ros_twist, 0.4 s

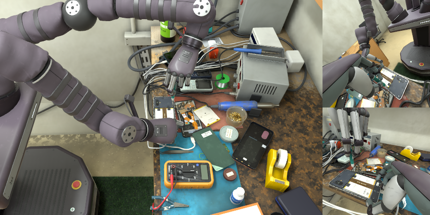R 637 15 796, 5 50 -87, 100 0 6, 37, tips 16 5 134, 15 81 135, 7 35 80, -9 32 70, -22 32 62. L 673 115 883, -8 -6 -99, 49 87 -10, 3, tips 15 -33 139, 24 -49 140, 7 -54 141, -9 -29 61, -22 -33 54. Camera 605 -506 1549, 3 63 -78, 100 -4 1

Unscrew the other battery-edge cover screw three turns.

right_twist: {linear: {x: 0.000, y: 0.000, z: 0.000}, angular: {x: 0.00, y: 0.00, z: 0.00}}
right_gripper: {position: 0.022}
right_thumb: {thumb_x: 0.000, thumb_y: 0.000, thumb_z: 0.000}
right_index: {index_x: 0.000, index_y: 0.000, index_z: 0.000}
right_middle: {middle_x: 0.000, middle_y: 0.000, middle_z: 0.000}
right_ring: {ring_x: 0.000, ring_y: 0.000, ring_z: 0.000}
right_little: {little_x: 0.000, little_y: 0.000, little_z: 0.000}
left_twist: {linear: {x: -0.001, y: 0.001, z: -0.007}, angular: {x: 0.00, y: 0.00, z: 0.00}}
left_gripper: {position: 0.000}
left_thumb: {thumb_x: 0.000, thumb_y: 0.000, thumb_z: 0.000}
left_index: {index_x: 0.000, index_y: 0.000, index_z: 0.000}
left_middle: {middle_x: 0.000, middle_y: 0.000, middle_z: 0.000}
left_ring: {ring_x: 0.000, ring_y: 0.000, ring_z: 0.000}
left_little: {little_x: 0.000, little_y: 0.000, little_z: 0.000}
